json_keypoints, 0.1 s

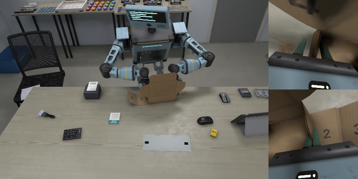R 524 -95 18, 41 2 -91, 4 -100 0, 3. L 540 128 41, 43 1 -90, 5 -100 1, 45. Base. Camera 1717 -209 1169, -75 1 -66, 7 100 -6
{"right": {"points": [475.0, -97.1, 127.9, 523.3, -83.5, 18.4, 524.3, -106.1, 18.3]}, "left": {"points": [488.6, 126.0, 149.2, 541.9, 95.4, 41.2, 538.6, 159.9, 40.6]}, "base": [0.0, 0.0, 0.000]}

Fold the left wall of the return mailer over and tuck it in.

{"right": {"points": [473.4, -99.2, 115.5, 523.1, -87.1, 6.6, 524.0, -107.0, 6.6]}, "left": {"points": [490.7, 123.3, 141.3, 542.2, 114.2, 31.8, 540.3, 150.4, 33.9]}, "base": [0.1, -0.1, 0.000]}
